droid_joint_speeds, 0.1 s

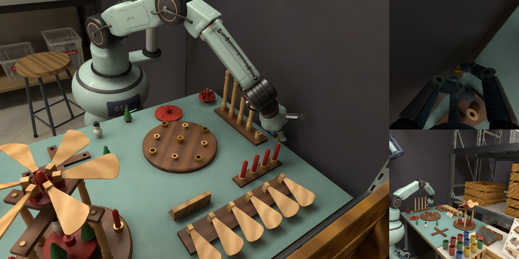R joints -22 52 69 47 45 79, 555 393 837, 0 61 -79, 0 -79 -61, 31, tips 0 28 102, 18 11 147, -19 11 146. Torso joints 236. Base. Camera 1016 -296 1432, -65 44 -62, 54 84 4

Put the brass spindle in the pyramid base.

[-0.02, 0.06, -0.03, 0.02, -0.04, -0.02, 0.78, 0.000, 0.000, 0.000, 0.000, 0.000, 0.000, 0.000, 0.000, 0.000, 0.000, 0.000, 0.000, 0.00]
